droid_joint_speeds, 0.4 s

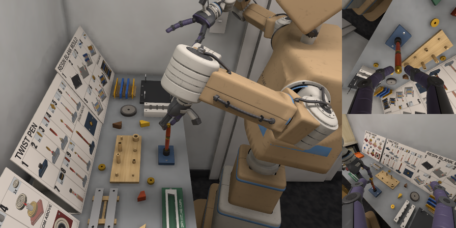R joints 82 57 -41 137 -66 -3 -152, 401 -139 382, 55 70 -45, 80 -60 4, 126, tips 0 -74 146, 0 74 147. L joints 114 18 -108 124 -63 -8 74, 371 102 166, 31 -18 -93, 51 86 0, 20, tips 0 19 146, 0 -18 147. Torso joints 580. Base. Camera 231 809 784, 15 -77 -62, -97 -25 7

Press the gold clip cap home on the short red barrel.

[0.00, 0.00, 0.00, 0.00, 0.00, 0.00, 0.00, 0.00, 0.000, 0.000, 0.000, 0.000, 0.000, 0.000, 0.13, 0.02, 0.10, 0.01, -0.06, 0.18, 0.03, 0.84, 0.000, 0.000, 0.000, 0.000, 0.000, 0.000, 0.000, 0.000, 0.000, 0.000]
